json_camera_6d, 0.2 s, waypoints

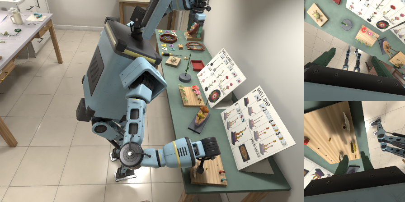R 218 267 935, -5 40 92, -100 -9 -2, 38. L 263 -438 1194, -8 74 66, 33 65 -69, 110. Base. Camera 890, 8 -74 -66
{"right": {"position": [0.218, 0.267, 0.935], "rotation": [-0.070, 0.913, -0.401, -0.996, -0.085, -0.021], "gripper": 0.038}, "left": {"position": [0.263, -0.438, 1.194], "rotation": [0.941, -0.167, 0.296, 0.331, 0.647, -0.687], "gripper": 0.110}, "base": [0.000, 0.000, 0.000]}

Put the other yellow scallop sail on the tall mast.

{"right": {"position": [0.216, 0.281, 0.950], "rotation": [-0.068, 0.915, -0.399, -0.996, -0.083, -0.022], "gripper": 0.038}, "left": {"position": [0.263, -0.438, 1.194], "rotation": [0.941, -0.166, 0.296, 0.331, 0.647, -0.687], "gripper": 0.110}, "base": [0.000, 0.000, 0.000]}
